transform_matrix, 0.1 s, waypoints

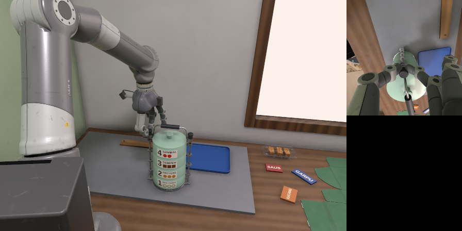R 582 -174 242, 5 -3 -100, 89 -45 5, 6, tips 0 -17 174, 30 101 175, 0 12 176, -30 89 178. Base. Camera -344 -183 777, 89 -9 -45, -9 -100 1
matrix: 0.450 0.892 0.049 0.582 0.893 -0.449 -0.026 -0.174 -0.001 0.055 -0.998 0.242; gripper: 0.006; thumb: 0.000 -0.017 0.174; index: 0.030 0.101 0.175; middle: 0.000 0.012 0.176; ring: -0.030 0.089 0.178
base: 0.000 0.000 0.000

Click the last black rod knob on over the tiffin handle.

matrix: 0.449 0.892 0.048 0.580 0.893 -0.449 -0.022 -0.180 0.002 0.052 -0.999 0.244; gripper: 0.000; thumb: 0.000 -0.013 0.173; index: 0.030 0.103 0.173; middle: 0.000 0.008 0.175; ring: -0.030 0.087 0.180
